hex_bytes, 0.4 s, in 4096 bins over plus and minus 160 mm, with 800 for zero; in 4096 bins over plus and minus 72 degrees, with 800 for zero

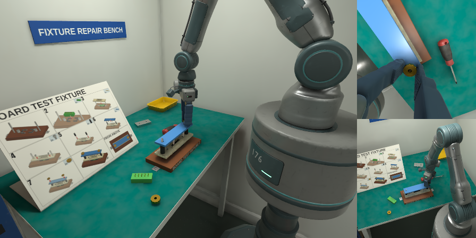R 31 375 780, 0 100 0, -18 0 98, 29. Base. Camera 483, 0 43 90, 100 0 0

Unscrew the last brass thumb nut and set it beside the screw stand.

8827AC7F57F97FE290B75800800800
